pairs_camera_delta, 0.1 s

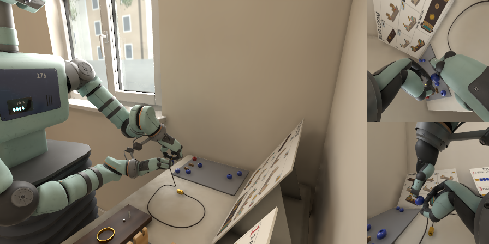R -42 159 720, 82 25 51, 57 -36 -74, 0, tips 15 32 91, 17 43 92, 5 38 52. L -39 136 742, -2 73 68, -99 -12 11, 0, tips 14 -31 90, 16 -42 91, 5 -37 56. Base. Camera 1242, 0 -96 -27

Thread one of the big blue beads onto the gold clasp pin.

R: position x=+0 y=+0 z=+0 thumb thumb_x=+0 thumb_y=-2 thumb_z=+0 index index_x=+0 index_y=+1 index_z=+0 middle middle_x=+0 middle_y=+0 middle_z=+0 | L: position x=+0 y=+0 z=+0 thumb thumb_x=+2 thumb_y=-9 thumb_z=-5 index index_x=+2 index_y=+10 index_z=-6 middle middle_x=+0 middle_y=+0 middle_z=-2 | base forward=+0 left=+0 turn_left=+0.0
